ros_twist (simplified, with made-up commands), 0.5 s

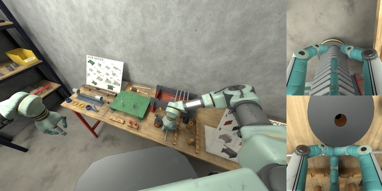R 411 -240 823, 1 1 -100, 50 -87 0, 2, tips 0 -7 132, 6 3 133, -12 7 132. L 420 394 987, 0 0 -100, 97 -24 0, 32, tips 0 24 146, 20 -12 146, -21 -12 147. Base. Camera 106 -12 1520, 68 -12 -72, -16 -99 0

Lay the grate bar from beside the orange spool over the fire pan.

right_twist: {linear: {x: -0.075, y: 0.036, z: 0.141}, angular: {x: -0.03, y: 0.02, z: -0.02}}
right_gripper: {position: 0.000}
right_thumb: {thumb_x: 0.000, thumb_y: 0.005, thumb_z: -0.004}
right_index: {index_x: -0.006, index_y: -0.004, index_z: -0.006}
right_middle: {middle_x: 0.006, middle_y: -0.004, middle_z: -0.006}
left_twist: {linear: {x: 0.000, y: 0.000, z: 0.000}, angular: {x: 0.00, y: 0.00, z: 0.00}}
left_gripper: {position: 0.032}
left_thumb: {thumb_x: 0.000, thumb_y: 0.000, thumb_z: 0.000}
left_index: {index_x: 0.000, index_y: 0.000, index_z: 0.000}
left_middle: {middle_x: 0.000, middle_y: 0.000, middle_z: 0.000}
cmd_vel: {linear: {x: 0.000, y: 0.000}, angular: {z: 0.000}}
